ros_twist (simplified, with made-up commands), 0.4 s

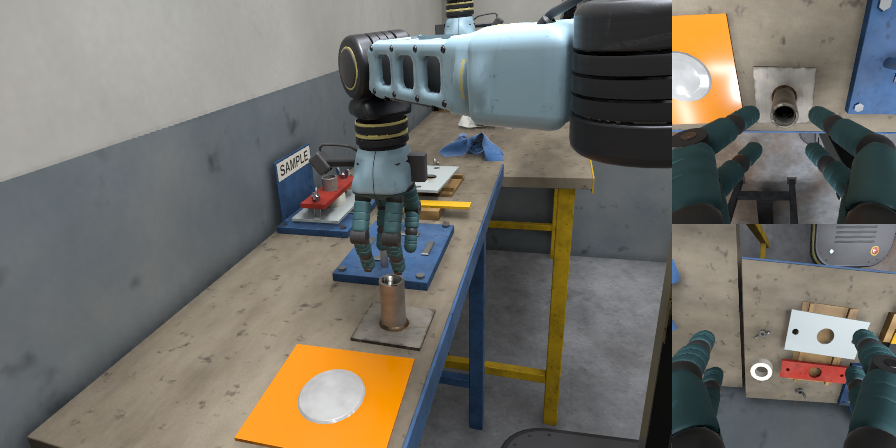R 317 -392 224, 0 0 -100, 0 100 0, 112, tips 19 -66 131, 19 66 131, -19 66 131, -19 -66 131. L 358 280 109, 0 0 -100, -9 -100 0, 40, tips 19 28 131, 19 -28 131, -19 -28 131, -19 28 131. Base. Camera 235 839 378, 30 -88 -37, -95 -28 -10

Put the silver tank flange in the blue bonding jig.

right_twist: {linear: {x: 0.000, y: 0.000, z: 0.000}, angular: {x: 0.00, y: 0.00, z: 0.00}}
right_gripper: {position: 0.112}
right_thumb: {thumb_x: 0.000, thumb_y: 0.000, thumb_z: 0.000}
right_index: {index_x: 0.000, index_y: 0.000, index_z: 0.000}
right_middle: {middle_x: 0.000, middle_y: 0.000, middle_z: 0.000}
right_ring: {ring_x: 0.000, ring_y: 0.000, ring_z: 0.000}
left_twist: {linear: {x: -0.001, y: -0.001, z: -0.098}, angular: {x: 0.00, y: 0.00, z: 0.00}}
left_gripper: {position: 0.040}
left_thumb: {thumb_x: 0.000, thumb_y: 0.000, thumb_z: 0.000}
left_index: {index_x: 0.000, index_y: 0.000, index_z: 0.000}
left_middle: {middle_x: 0.000, middle_y: 0.000, middle_z: 0.000}
left_ring: {ring_x: 0.000, ring_y: 0.000, ring_z: 0.000}
cmd_vel: {linear: {x: 0.000, y: 0.000}, angular: {z: 0.000}}
